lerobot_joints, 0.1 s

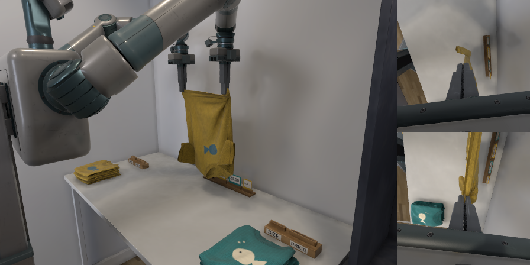R joints 130 20 -126 79 -49 81 135, 662 -143 513, -1 1 -100, 100 -2 -1, 3. L joints 129 19 -124 79 -50 81 -44, 661 132 512, 0 0 -100, 100 0 0, 2. Torso joints 840. Base. Camera -114 -859 582, 64 73 -22, 75 -66 -2
{"right_j1.pos": 130.2, "right_j2.pos": 19.9, "right_j3.pos": -126.1, "right_j4.pos": 79.5, "right_j5.pos": -48.7, "right_j6.pos": 80.7, "right_j7.pos": 135.0, "right_grip.pos": 2, "left_j1.pos": 129.2, "left_j2.pos": 19.4, "left_j3.pos": -124.0, "left_j4.pos": 79.5, "left_j5.pos": -50.1, "left_j6.pos": 81.2, "left_j7.pos": -44.4, "left_grip.pos": 2, "t1.pos": 840.4, "forward.pos": 0.0, "left.pos": 0.0, "turn_left.pos": 0.0}

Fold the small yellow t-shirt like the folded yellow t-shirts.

{"right_j1.pos": 131.1, "right_j2.pos": 19.2, "right_j3.pos": -128.2, "right_j4.pos": 79.6, "right_j5.pos": -47.7, "right_j6.pos": 80.0, "right_j7.pos": 143.6, "right_grip.pos": 0, "left_j1.pos": 129.2, "left_j2.pos": 19.4, "left_j3.pos": -124.2, "left_j4.pos": 79.5, "left_j5.pos": -50.3, "left_j6.pos": 81.4, "left_j7.pos": -44.4, "left_grip.pos": 2, "t1.pos": 840.4, "forward.pos": 0.0, "left.pos": 0.1, "turn_left.pos": 0.0}
